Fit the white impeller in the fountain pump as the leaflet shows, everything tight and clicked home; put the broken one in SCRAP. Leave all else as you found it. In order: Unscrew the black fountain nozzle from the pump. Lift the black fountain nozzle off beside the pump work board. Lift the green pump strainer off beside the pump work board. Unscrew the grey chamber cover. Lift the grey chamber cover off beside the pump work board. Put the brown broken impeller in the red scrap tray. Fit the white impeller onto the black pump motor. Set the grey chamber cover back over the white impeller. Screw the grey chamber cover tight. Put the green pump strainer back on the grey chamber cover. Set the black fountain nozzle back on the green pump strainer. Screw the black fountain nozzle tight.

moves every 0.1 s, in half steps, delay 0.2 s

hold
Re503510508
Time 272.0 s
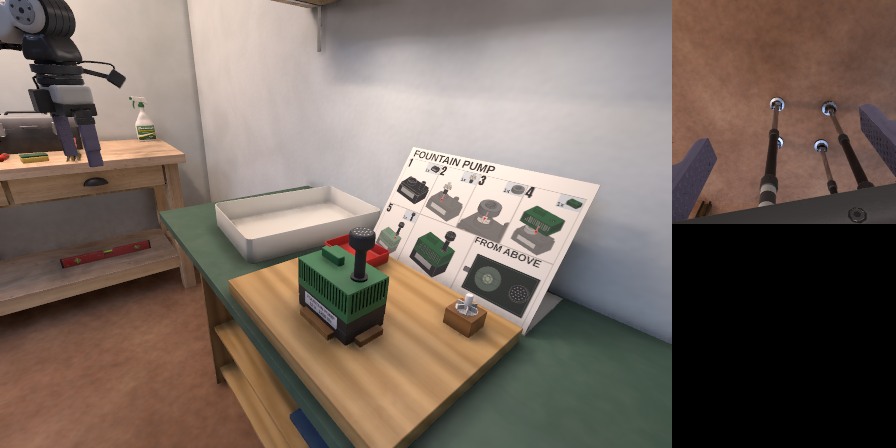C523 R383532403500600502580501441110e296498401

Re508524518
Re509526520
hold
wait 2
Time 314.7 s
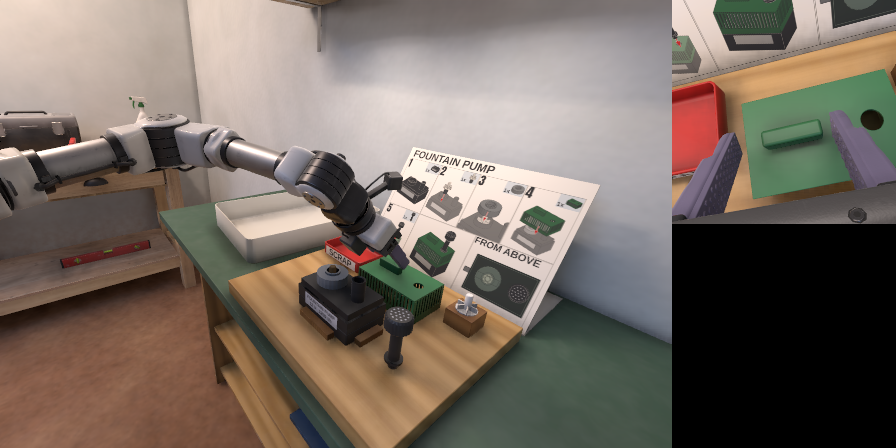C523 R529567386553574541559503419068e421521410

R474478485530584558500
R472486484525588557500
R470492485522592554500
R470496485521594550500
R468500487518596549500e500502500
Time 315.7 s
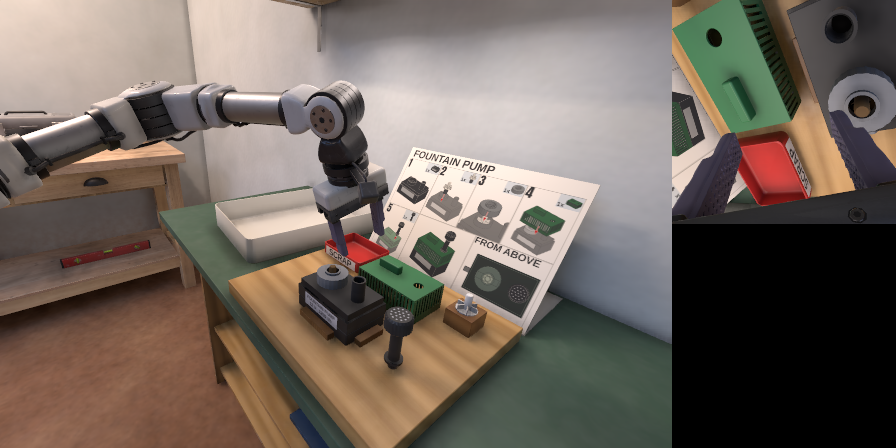C523 R514559379522596517412528460068e419508407

R463508483495602529500
R461516483492598526500
R468534487492576520500
R481552494495544510500
R493562498497518505500
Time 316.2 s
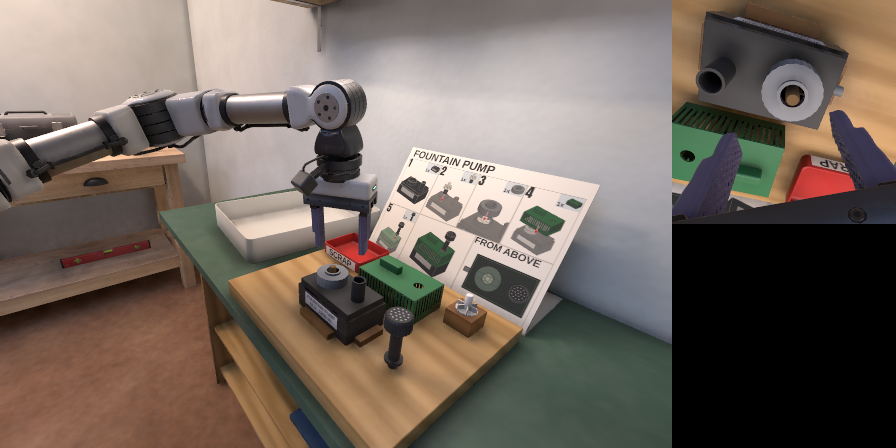C523 R504560374505600503412503547068e420513408

R500560500
R502544499
hold
R500504500
hold
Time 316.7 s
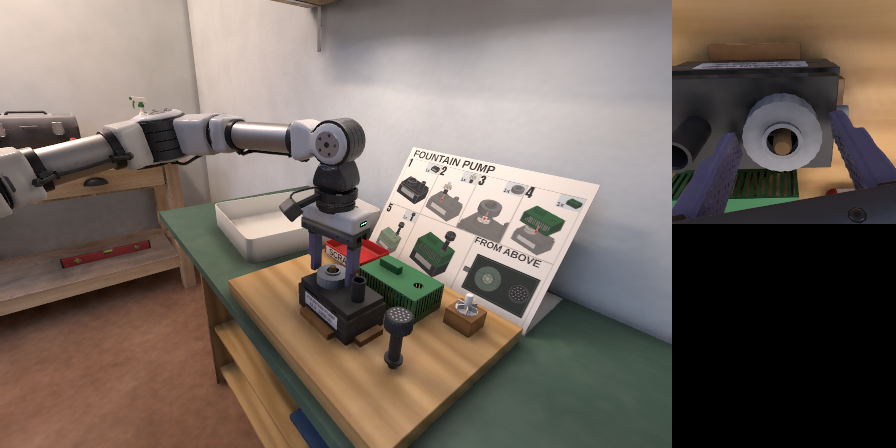C523 R502573373500600500423500564068e420520410

hold
R499500498
R499498496
hold
hold
hold
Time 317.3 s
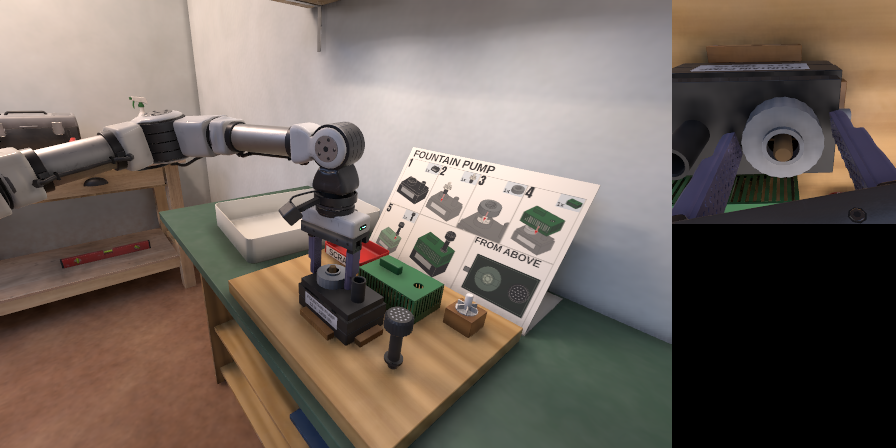C523 R502574373500600500423500563068e420520410

R500500500500500500460
R500500500500500500460
R500500500500500500460
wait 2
R500500500500500500460
R500500500500500500490
R500500500500500500490
R500500500500474500490
R500500500500428500500
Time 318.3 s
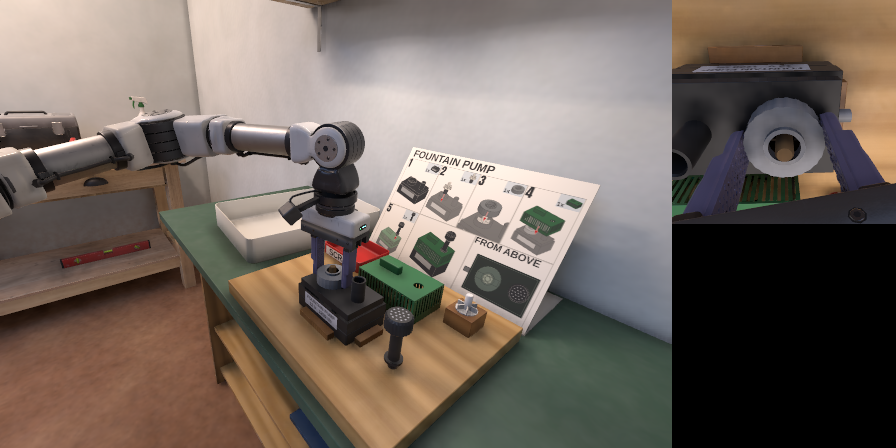C523 R502574373500600500423500563055e420520410

R500500500500392500500
R500500500501378497500
R500500500501378497500
R498500501501378497500
R498500501501378497500
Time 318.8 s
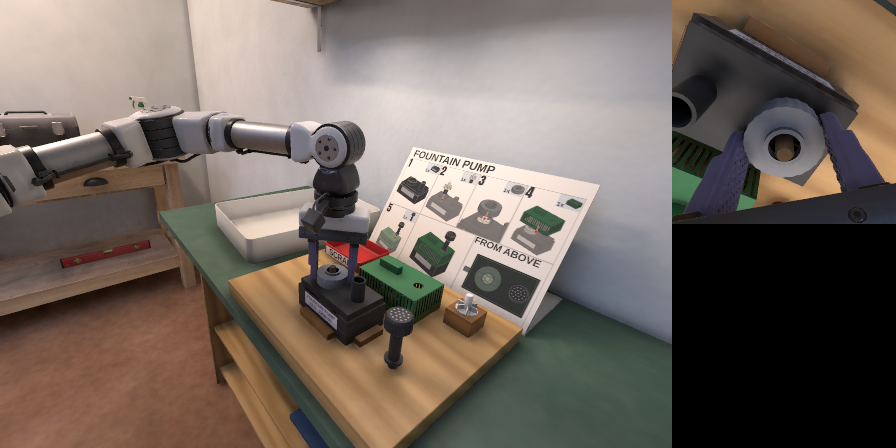C523 R502574373500600500401500516055e420518410

R498498501501378497500
R500498500501378497500e497488499
R498498501501378497500
R498498501502380499500
R498498501502380499500
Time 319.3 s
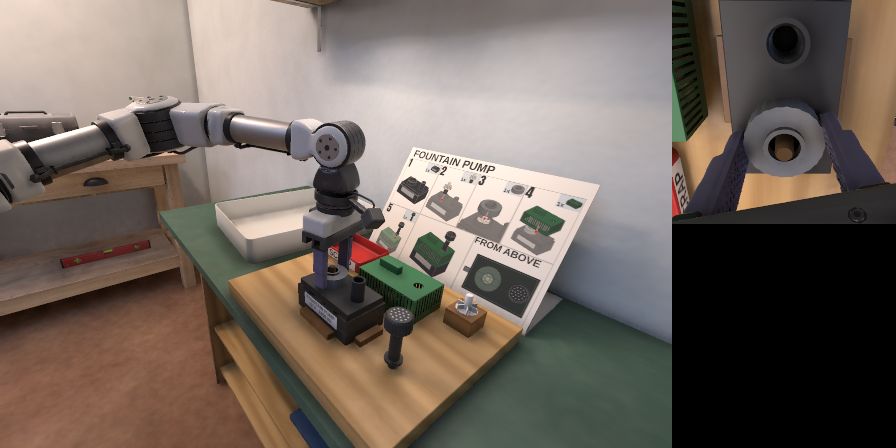C523 R502574373500600499439499420055e419514409

R497498499502378499500
R497498499502378499500
R497498499502378499500
R499498498502380499500
R499498498503380501500
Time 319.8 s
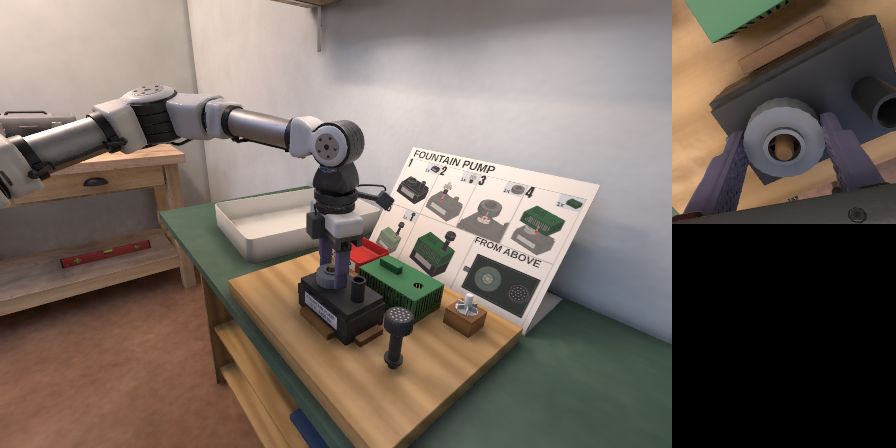C523 R502573373500600499541499409055e419510408

R499498498503378501500e503498497
R499498498502378499500
R499498498500378500500
R499498498500404500500
R501498497500450500500
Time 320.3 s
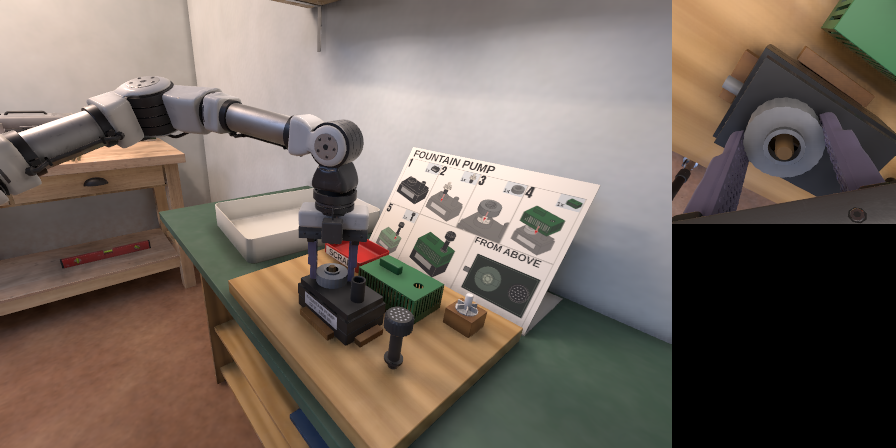C523 R502573373501600500600499503055e418506407

hold
R501498497
hold
R501498497500500500511
hold
hold
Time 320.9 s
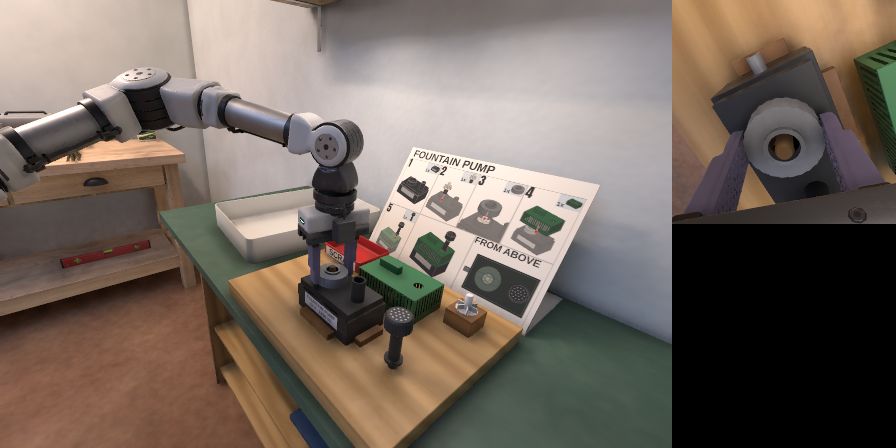C523 R502573373500600500589500545055e418503406

hold
hold
hold
R500500500500526500500
R500500500500572500500
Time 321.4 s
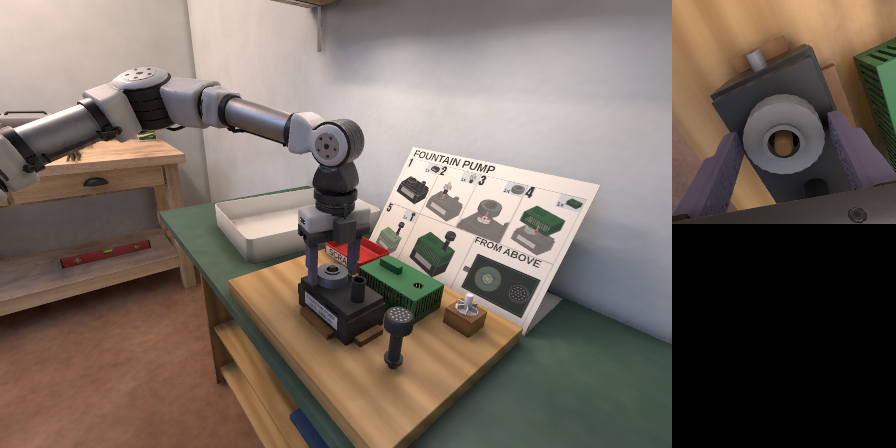C523 R502573373500600500589500546066e418503406

R498502501501608502500
R498502501501620502500
R500500500500622500500
R500500500500622500500
R501500502501622502500
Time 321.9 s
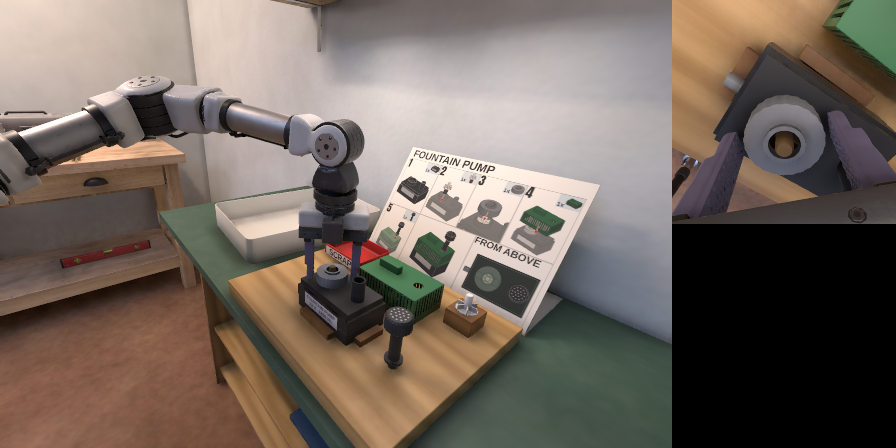C523 R502573373500600500600500494066e419507407

R500500500501620502500
R500500500500620500500
R500502500498622501500
R500500500501622502500
R500500500501622502500
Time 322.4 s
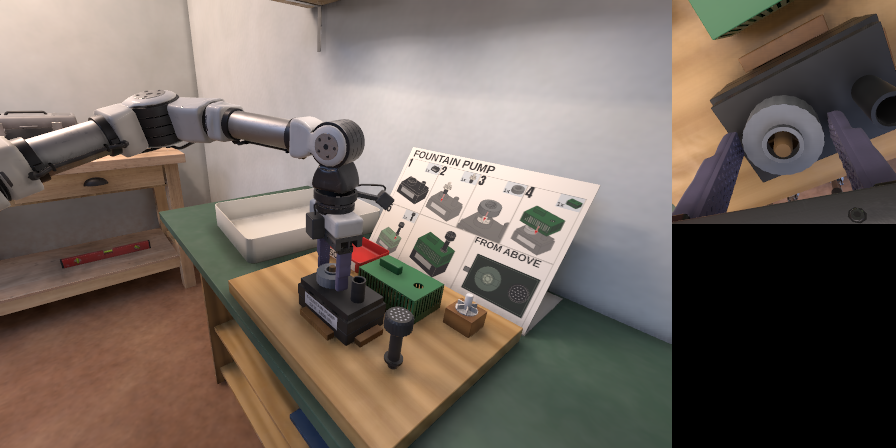C523 R502573373500600500532500405066e419513409

R499500498500622500500
R500500500498620501500
R500502500501620502500
R502500499501622502500
R500500500501622502500
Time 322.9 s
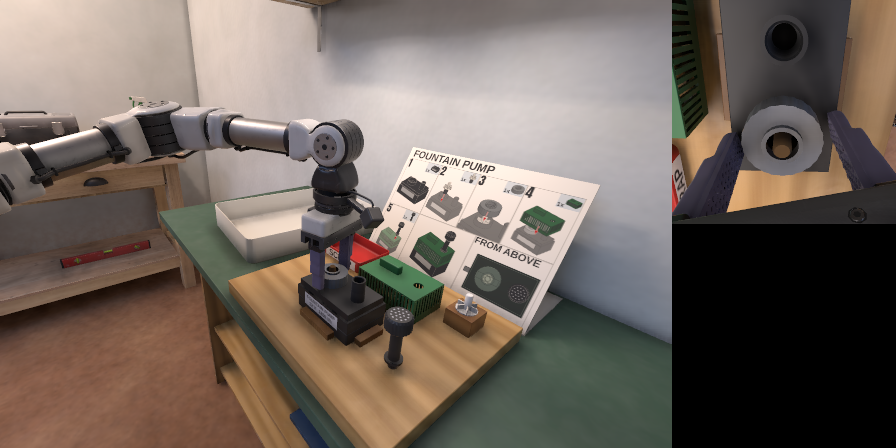C523 R502573373500600500440500420066e419517410

R500500500498622501500e501522504
R500500500498622501500
R500502500500622500500
R500500500501596502500
R500500500500550500500
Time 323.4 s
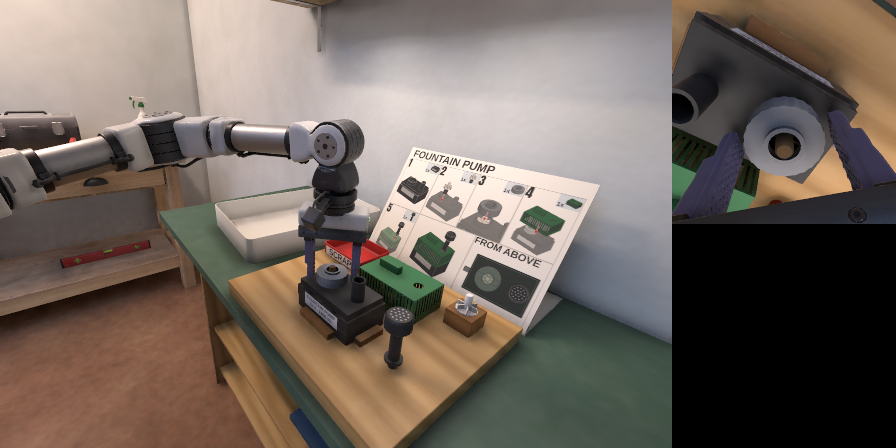C523 R502573373500600500401500514066e420522410

R500500500500514500500
hold
hold
R500500500500498500460
R500498500500500500460
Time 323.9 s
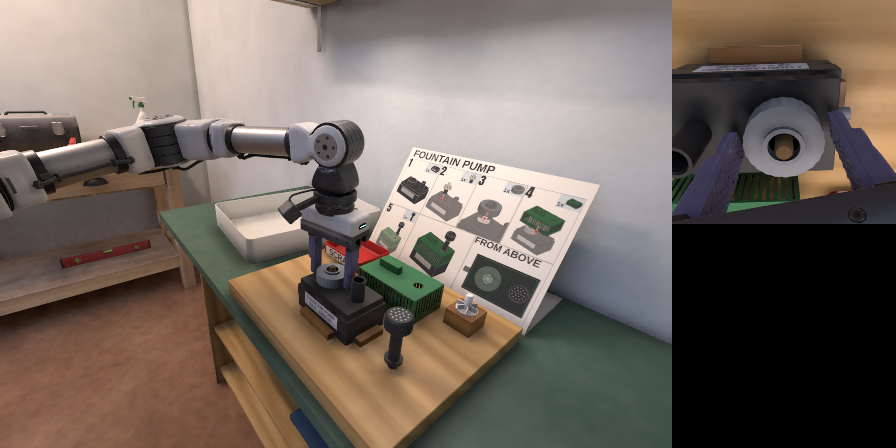C523 R502573373500600500423500564066e420523411

R500498500500500500460
R500500500500500500460
R500500500500500500490
R500500500500500500490
R500500500500474500490
R500500500500428500500
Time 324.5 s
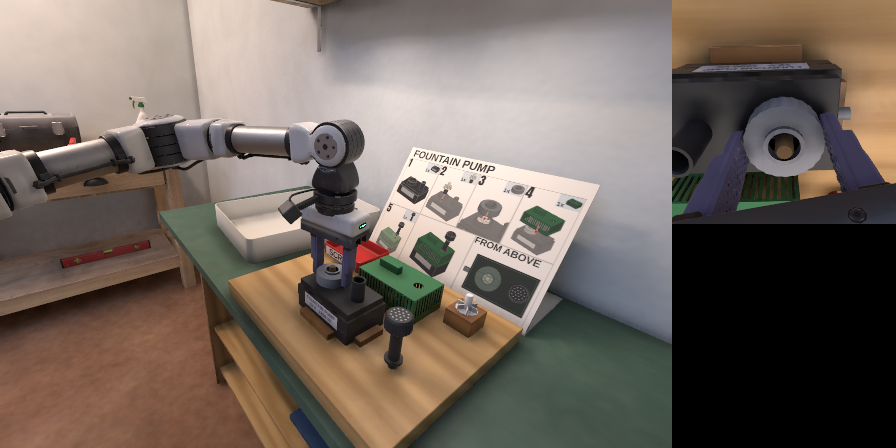C523 R502573373500600500423500563055e420522410

R500498500500394500500
R500498500502380499500
R498498501501378497500
R498498501501378497500
R498498501501378497500
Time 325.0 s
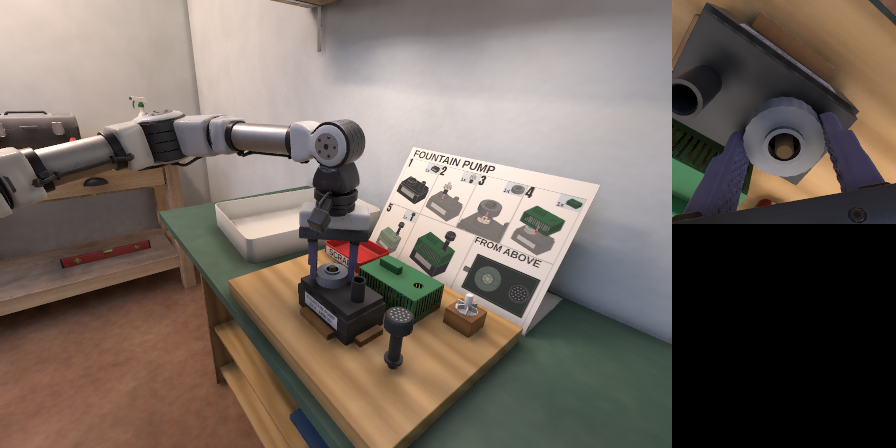C523 R502573373500600500400500505055e420520410

R498498501501378497500
R498498501502380499500
R498498501502380499500
R498498501502378499500
R497498499502378499500
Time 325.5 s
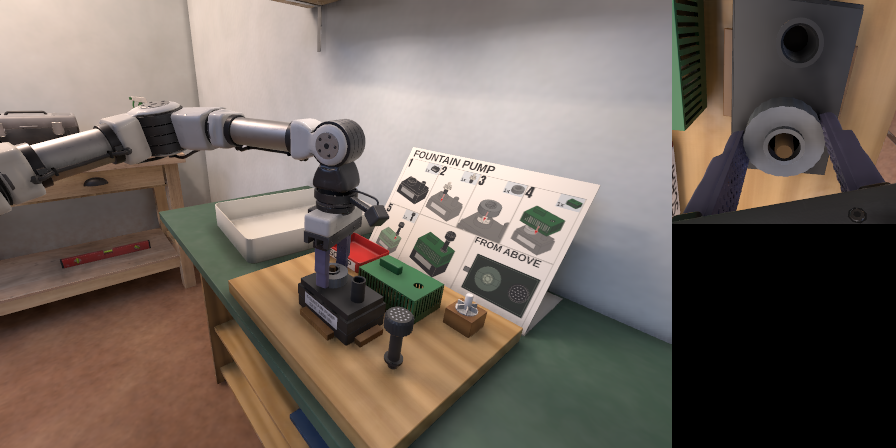C523 R502573373500600499457499410055e419517410

R497498499504378499500
R497498499504378499500
R497498499502380499500e500480494
R497498499503380501500
R497498499502378499500
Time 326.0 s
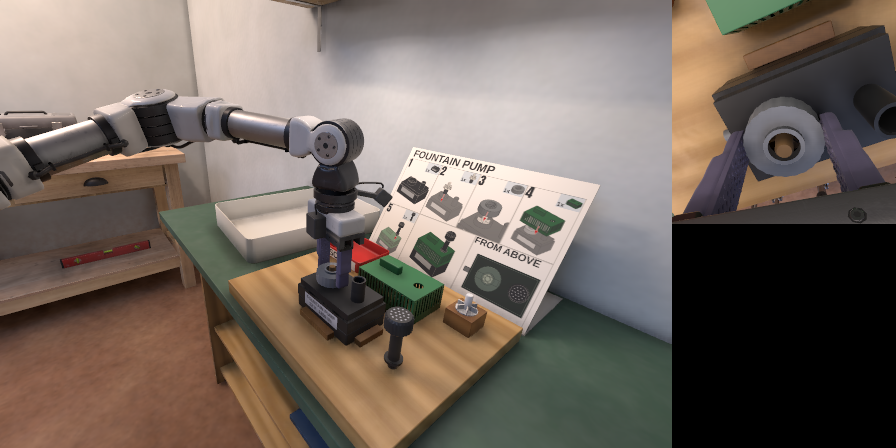C523 R502573373501600499560499420055e419512409

R497498499500378500500
R497498499500378500500
R499496498500380500500
R499498498500404500500
R499498498500450500500
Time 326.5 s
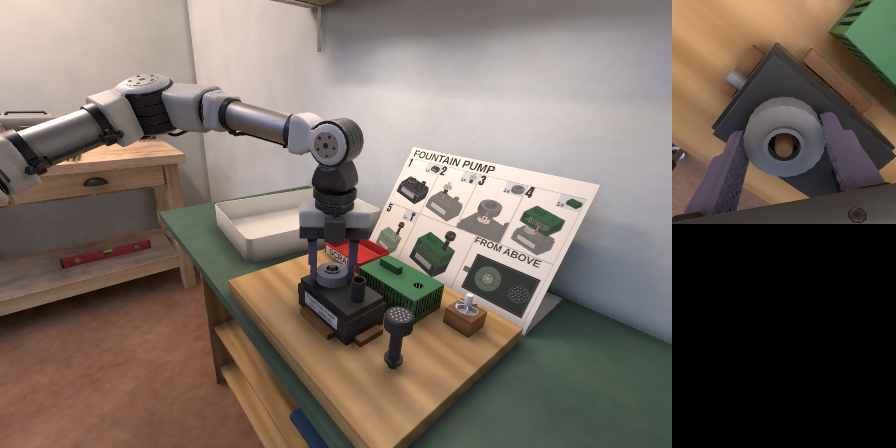C523 R502573373500600500599500514055e418506407

hold
hold
R499498498500500500511
hold
hold
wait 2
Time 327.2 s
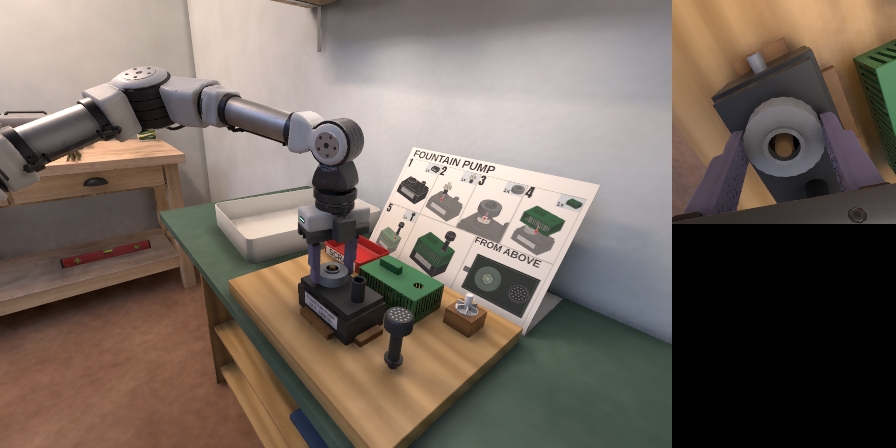C523 R502573373500600500589500545055e418503406

hold
R500500500500508500500
R500500500500548500500
R500500500500592500500
R501502502501616502500
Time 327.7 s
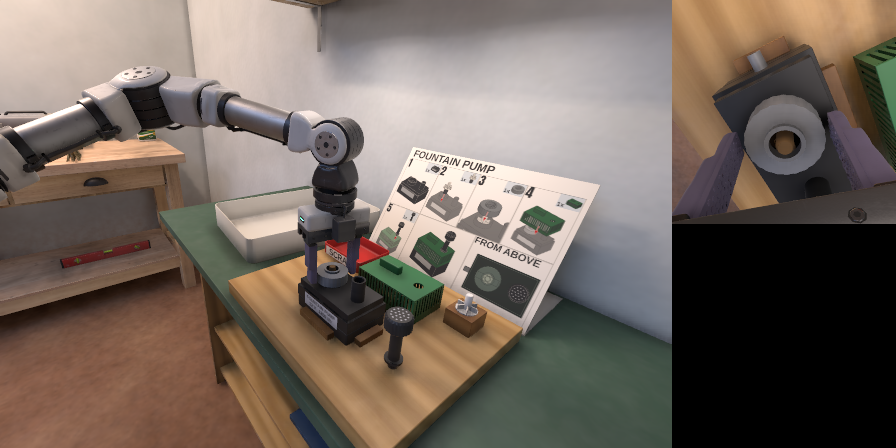C523 R502572373500600500589500545066e418503406

R500500500501620502500
R500500500500620500500
R500500500500622500500
R500502500501622502500
R500500500501622502500e504530507
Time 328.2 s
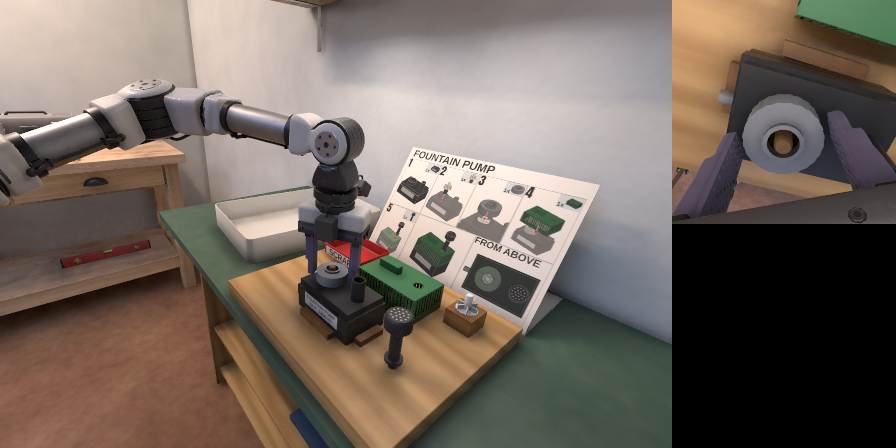C523 R502572373500600500588500453066e419508408

R500500500500622500500
R500500500498620501500
R500500500501620502500
R500500500501622502500
R500502500500622500500
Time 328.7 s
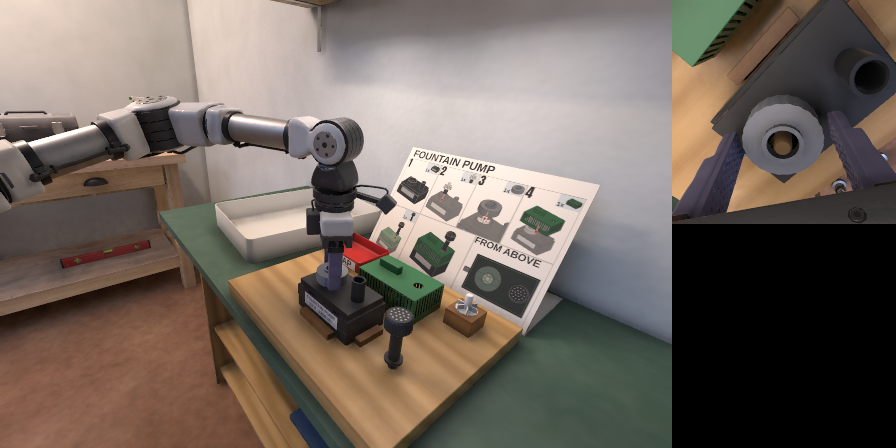C523 R502572373500600500501500400066e419515410

R500500500498622501500
R500500500501622502500
R500500500501622502500
R499500498500620500500
R500500500500620500500
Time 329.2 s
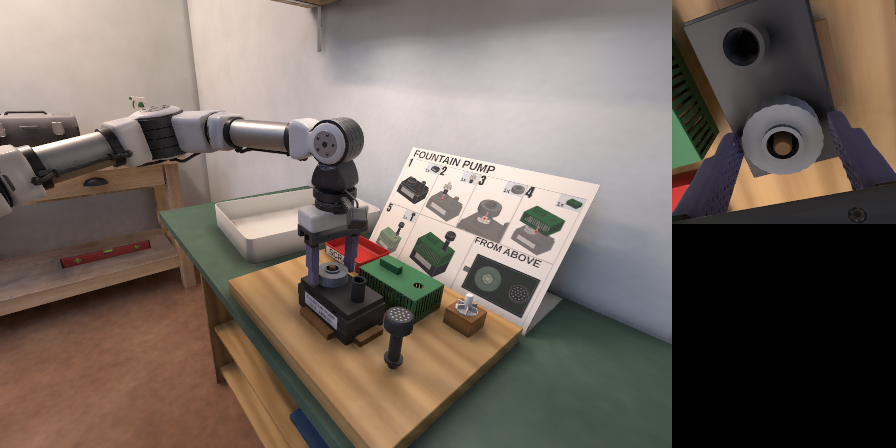C523 R502572373500600500418500443066e420519410

R500502500501622502500
R500502500501614502500
R500500500501574502500
R500498500500530500500
hold
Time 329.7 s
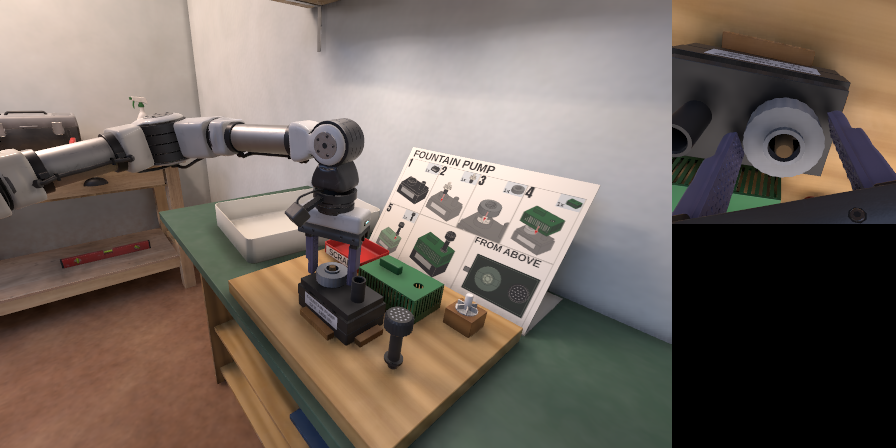C523 R502573373500600500415500553066e420522410

hold
R500502500500498500460
R500502500500500500460
R501502502500500500460
hold
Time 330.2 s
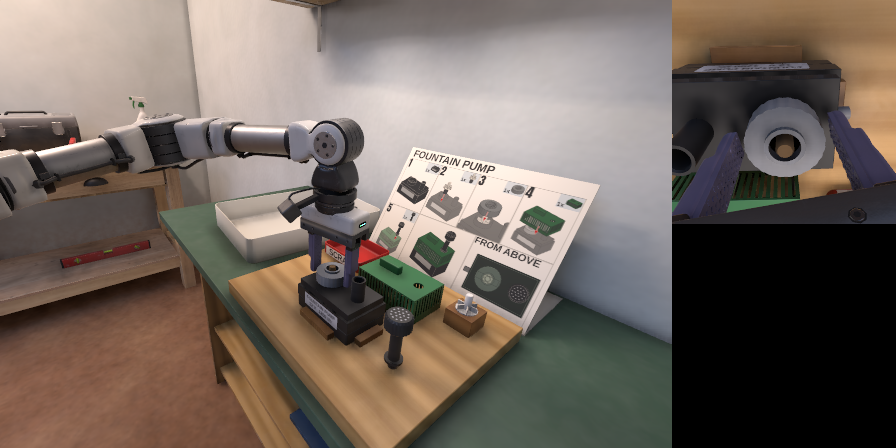C523 R502573373500600500423500563066e420522410

R500500500500500500460
R500500500500500500490
R500500500500492500490
R500500500500452500490
R500500500500408500500
R500500500500384500500
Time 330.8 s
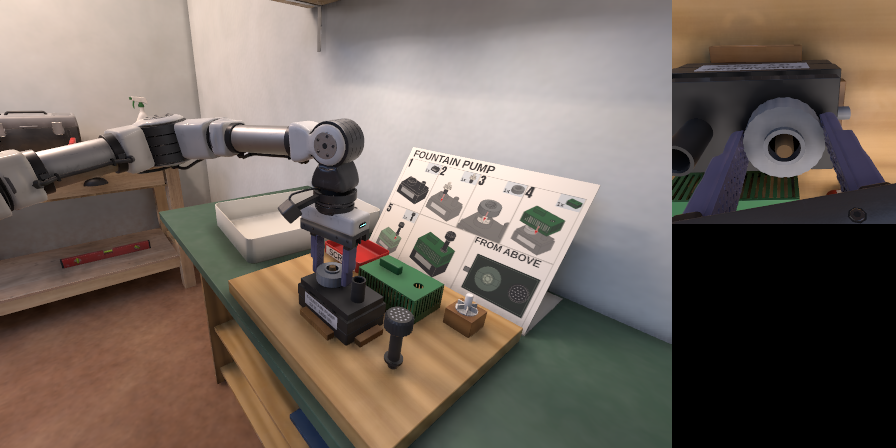C523 R502573373500600500422500562055e420522410

R500498500499380498500
R500498500499378498500
R498498501501378497500e496492501
R498498501501378497500
R498498501501378497500
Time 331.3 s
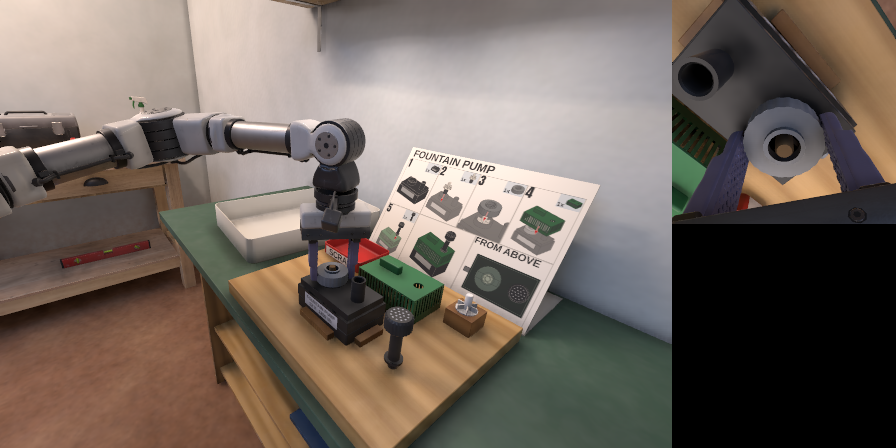C523 R502573373500600500404500473055e420519410

R498498501502378499500
R498498501502378499500
R498498501502380499500
R498498501502380499500
R498498501502378499500
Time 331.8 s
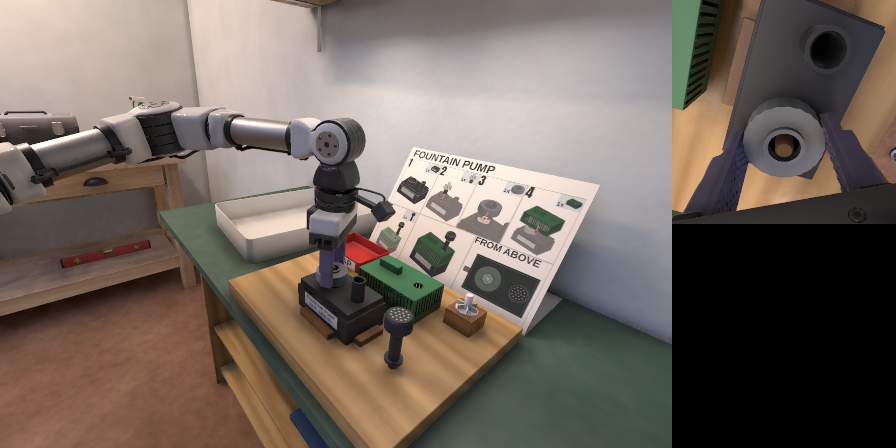C523 R502573373500600499468499405055e419516410

R497498499502378499500
R497498499502378499500
R497498499502380499500
R497498499501380502500
R499498498500378500500
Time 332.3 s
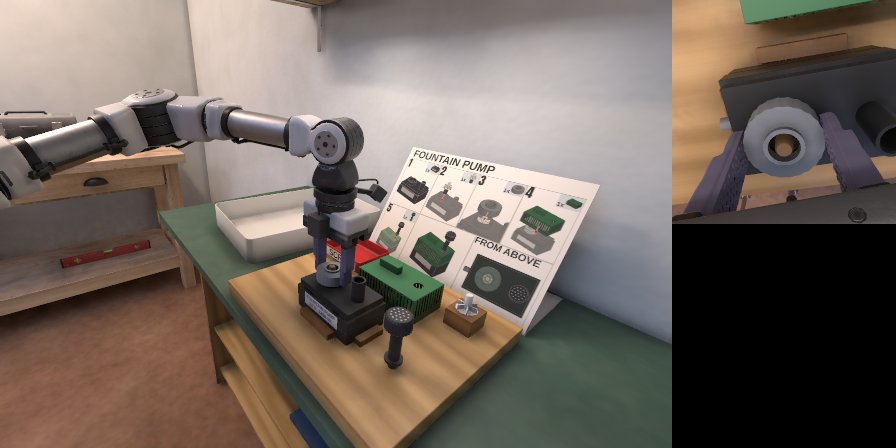C523 R502572373501600499575499434055e418511409

R499498498500378500500
R499496498500386500500
R499494498500426500500
R499494498500470500500
R500496500
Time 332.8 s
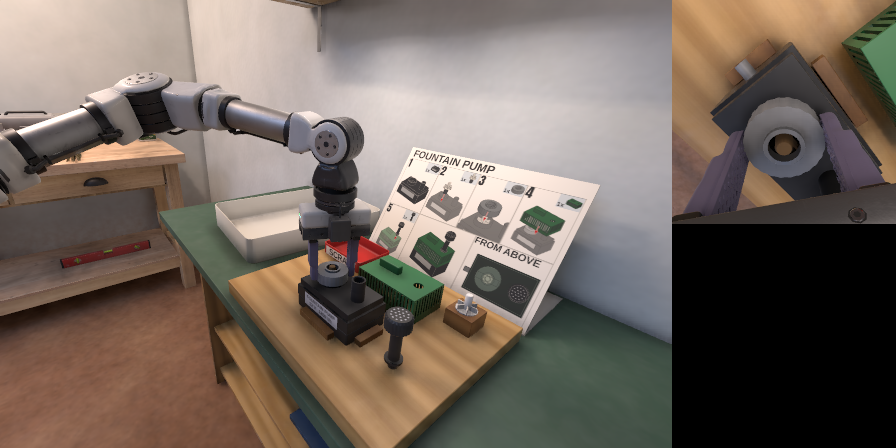C523 R502572373500600500594500533055e418505406

hold
hold
hold
R500478500500502500500e499506503
R497456503500504500500e494510508
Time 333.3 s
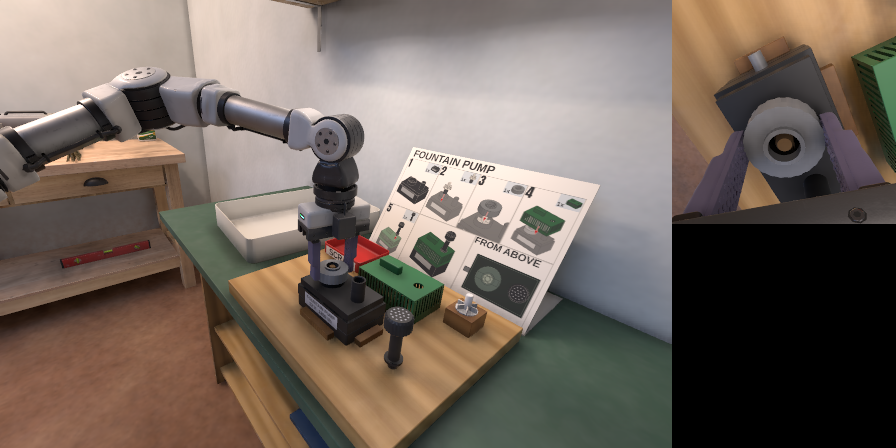C523 R502571373500600500589500545055e418503406

R478442522500516500500e474498517
R458446545500530500500e451488529
R436466569500544500500
R427492579501554502500
R428530576499560503500
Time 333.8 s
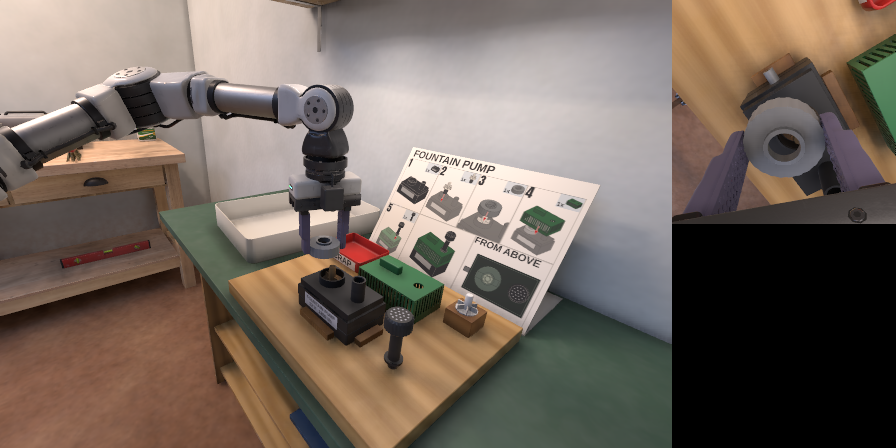C523 R496560379501600500595499531055e413503409

R441558564499560503500
R463590542501556502500
R483606518500550500500
R497598503500534500500
R500576500500520500500
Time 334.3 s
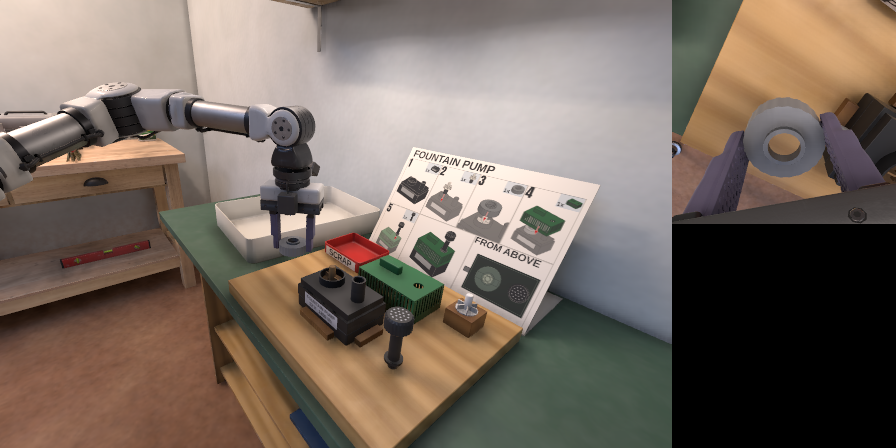C523 R482573394500600500598500481055e396510420

R500550500
R500532500
R500514500
R500506500
hold
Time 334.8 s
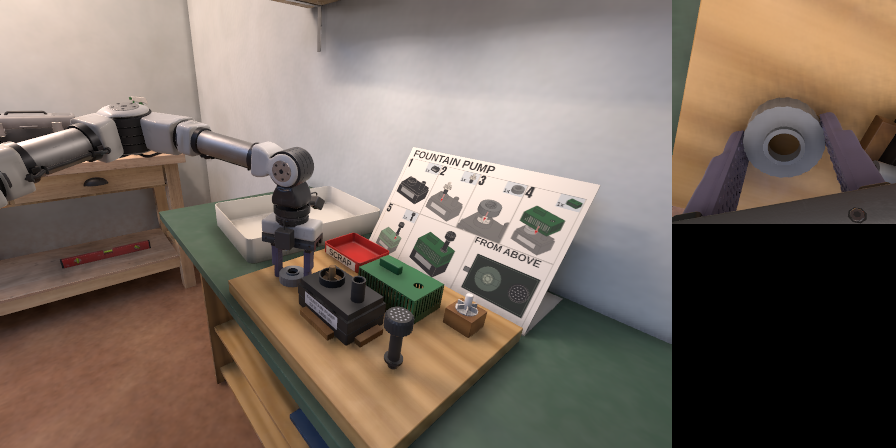C523 R482588395500600500595500469055e396519422

hold
R500502500501500502510
hold
hold
R500504500500500500500
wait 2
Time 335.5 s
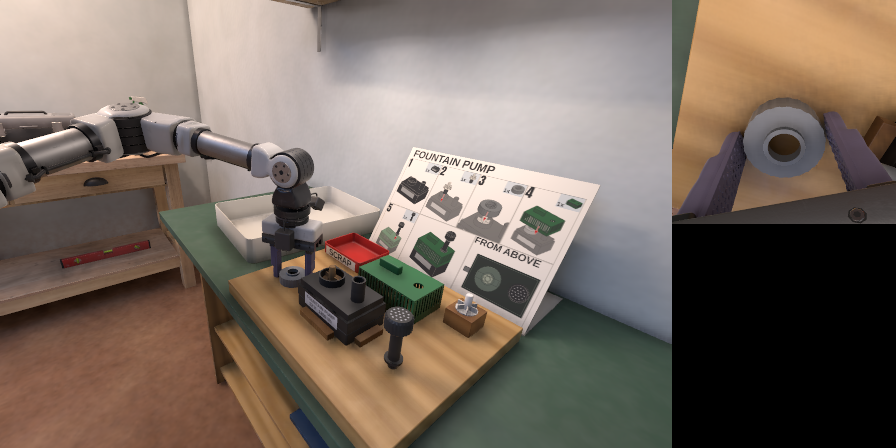C523 R482589395500600500595500469065e397519422

R500484500
R500458500
R500432500503508495500
R504416501503524484500e472474503
R509414497506538475500
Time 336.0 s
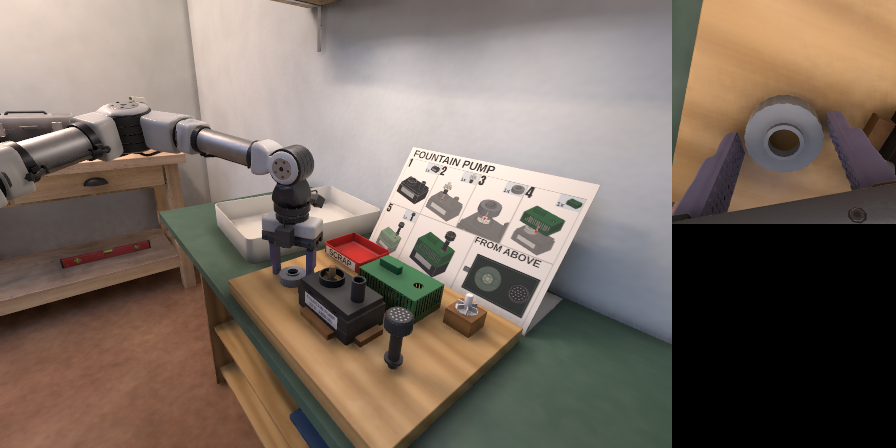C523 R482587395500600500595500468065e396518422

R516422491511548469500
R522436478516554465500
R529450465520556464500
R534464455524554465500
R536476450529552465500
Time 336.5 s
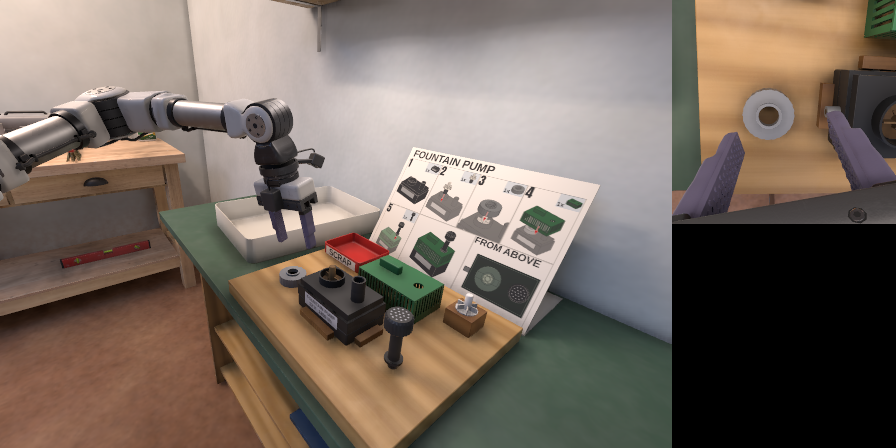C523 R485565392523597504577485438065e388512423

R539486445530550465500
R541492440533550466500
R544508443534544470500
R548526453534536474500
R542542469523524482500
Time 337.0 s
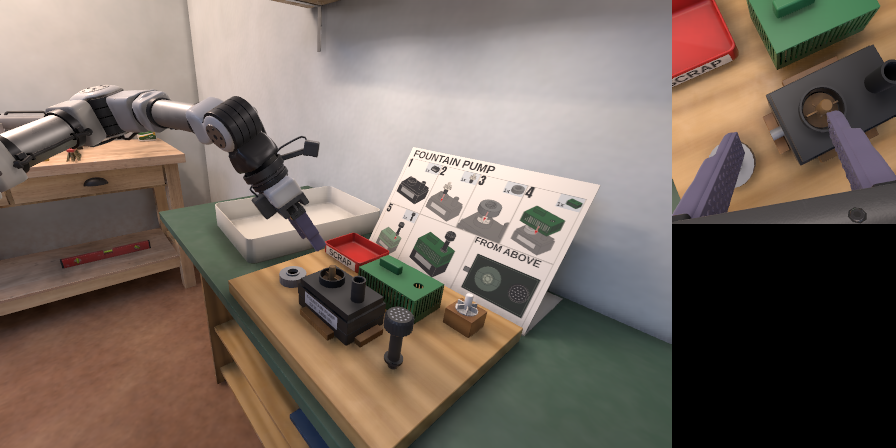C523 R494560380554583509536487407065e386511423

R533548485511514490500
R521538499
R509520503
hold
hold
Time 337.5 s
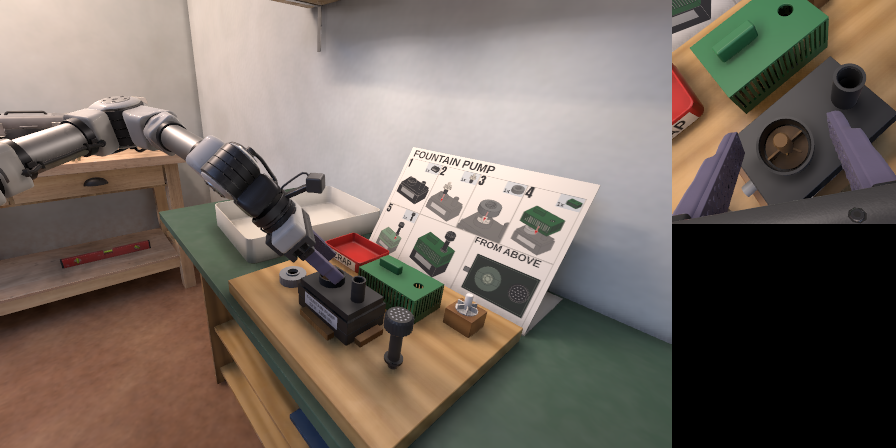C523 R504568373567573511516500401065e394516422

hold
R499500503
R497498503
hold
hold
hold
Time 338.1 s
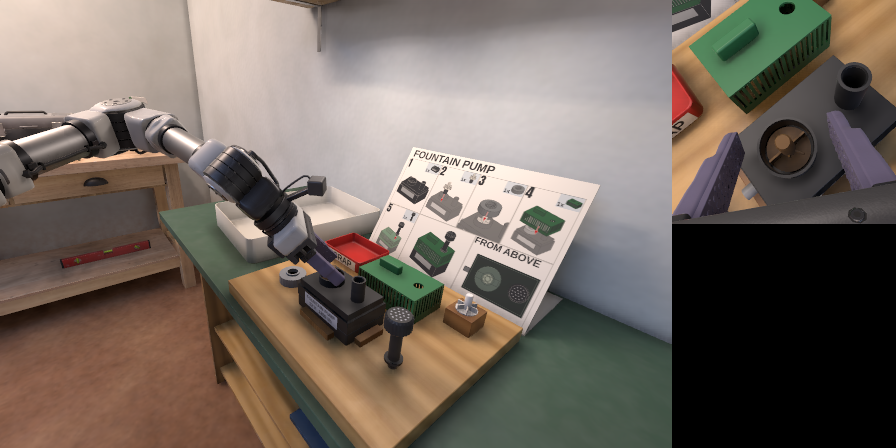C523 R504569373567573511516500401065e394517423

R500500500500500500460
R500500500500500500460
R500500500500500500460
hold
R501500502500500500460
R500500500500500500460
R500500500500500500473
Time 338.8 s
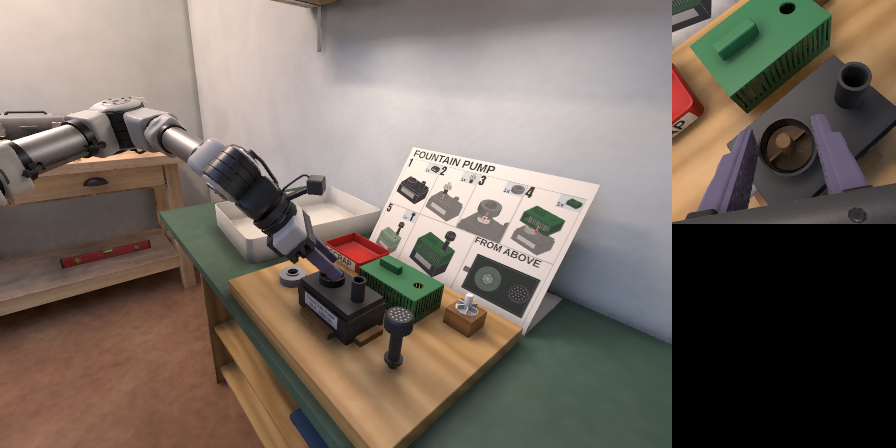C523 R503569373567573511516500401035e394517423

hold
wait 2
R500492500
R500478500
R499452503
R503424508500498500500
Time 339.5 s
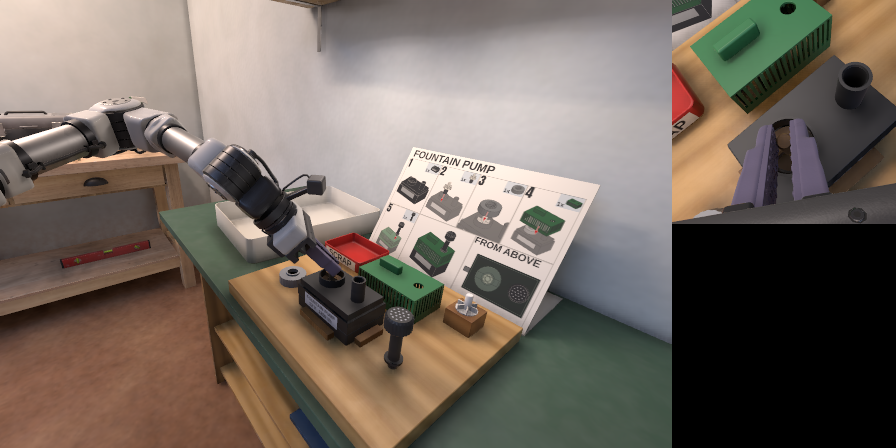C523 R503569373567573511516500401012e393517423

R510422537500494500500
R525444582500490500500
R536474617500486500500
R541490630500482500500
R539498630500480500500
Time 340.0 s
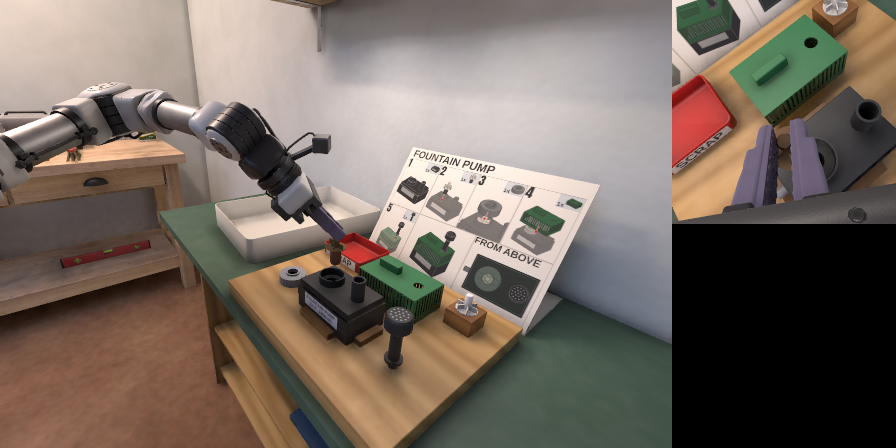C523 R505554378567573513518500402012e390510422

R537500631500480500500
R536518621502480499500
R529546602502482499500
R520566567501488497500
R508568531501494497500
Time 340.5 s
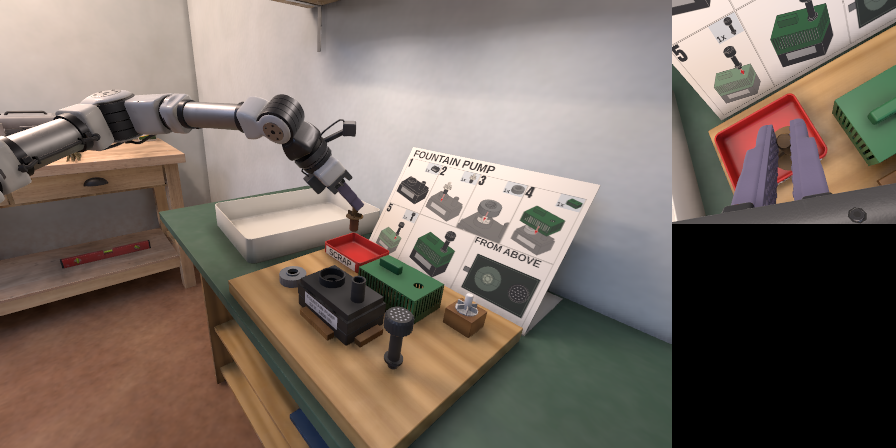C523 R515552411564574522534500406012e391514423

R503552508
R499526498500498500500
hold
hold
hold
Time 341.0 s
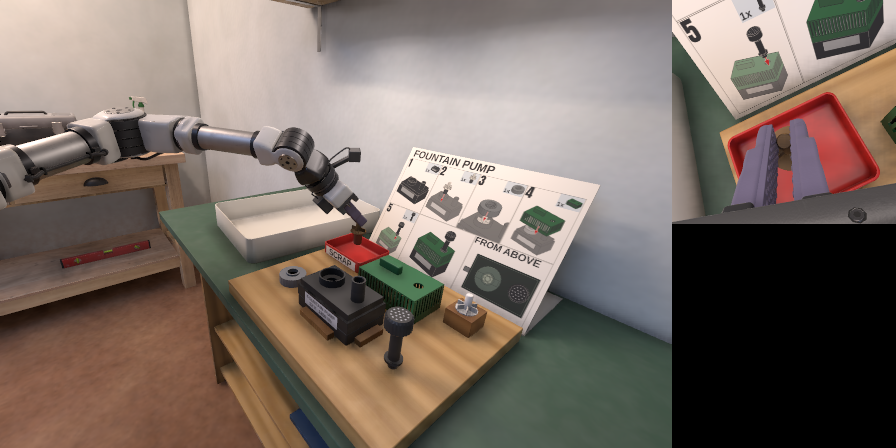C523 R519566423563573528541500409012e393521424

R502522499
R502542499e503514501
R500546500
R500528500
R499514498
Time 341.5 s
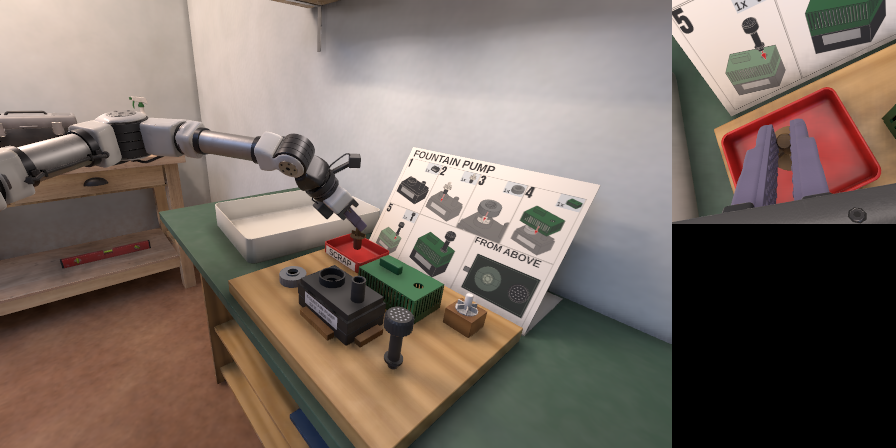C523 R519571422562573528541500409012e394523424

hold
R500502500
hold
R500502500500500500525
hold
hold
